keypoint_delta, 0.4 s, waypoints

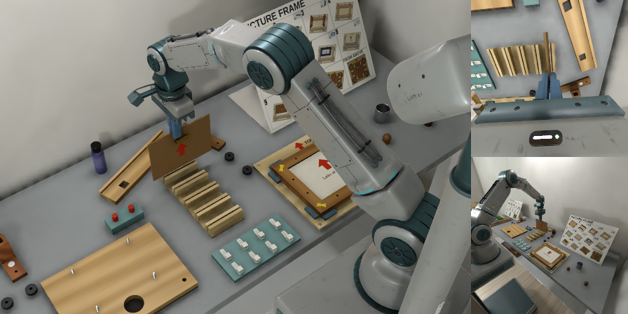R -143 1056 1067, 1 100 -1, -60 1 80, 3. Base. Camera 1224, 0 73 68, 100 0 0

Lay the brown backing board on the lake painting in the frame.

R576464514525495483529500474 B500500500
